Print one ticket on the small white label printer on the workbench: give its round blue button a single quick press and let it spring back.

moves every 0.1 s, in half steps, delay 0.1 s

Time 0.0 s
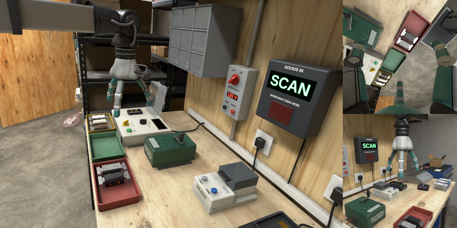C523 R467565411499600500408500461142t500418647i571541647m429541647e450504395

hold
R510500492503500495500
R525498478507502488500
R543496461514504478500
R557492448518504471500
R563486442520504468500
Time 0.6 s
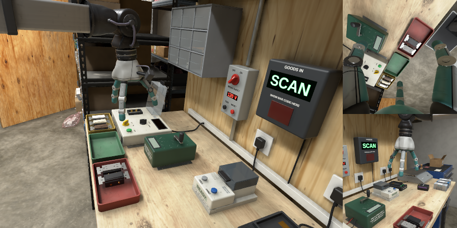C523 R474565406510599507408511463142t500418647i571541647m429541647e450504389

R567480440519504465500
R566476442517504464500
R568470443516504463500
R568464443516504463500
R568460443514504462500
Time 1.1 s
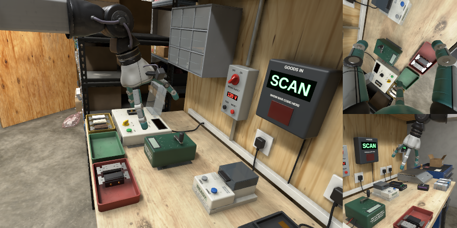C523 R493558391542588522416547471142t500418647i571541647m429541647e447504364

R566454442514504462500
R568450443512504461500
R568446443511504460500
R567442445510504461500
R561444450507504465500
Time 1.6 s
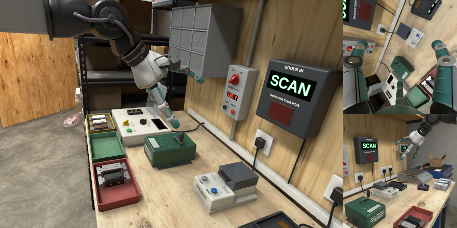C523 R509547378566570527433571479142t500418647i571541647m429541647e447504351

R552450457505502468500
R541460467504502474500
R529470476503502480500
R517480487
hold
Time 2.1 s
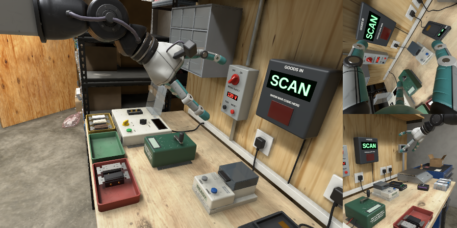C523 R520536369580552529451585483142t500418647i571541647m429541647e449504342

hold
hold
Rt500501501
Rt500521507i493497504m507496504
Rt500554510i473487509m526485509
R501500498t500582500i452476509m546472509
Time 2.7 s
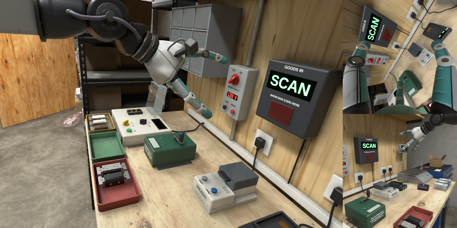C523 R521535369581552528451585483136t500429651i568540648m432539648e449504342

Rt500596474i452476506m547472505
Rt500566474i467484501m532481501
Rm515491499
Rt500506496
Rt500497502i495496496m505498496
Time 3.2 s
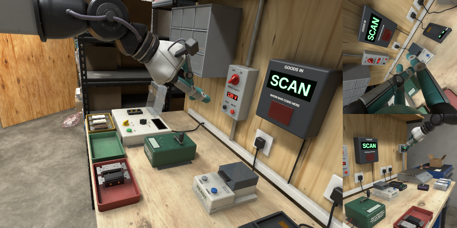C523 R521535369581552528451585483035t500532632i517515656m481510656e449504341

Rt500485509i494494484m507497484
Rt500474514i498494465m504498465
Rt500477511i504498460m498501458
Rt500481507i507503468m495503471
Ri501503483m498504484
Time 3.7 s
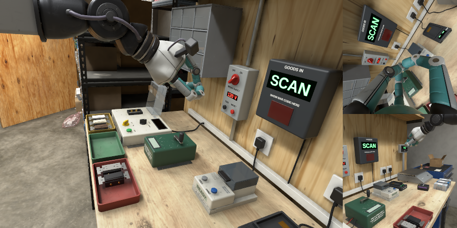C523 R521535369581552528451585483011t500511643i514507621m486506620e449504341

Rt500493502i503503497m497503495
Ri502501497m498502497
Rm499501497
R500504500e498506499
R500512500i500500499e498514499
R500522500e498524499
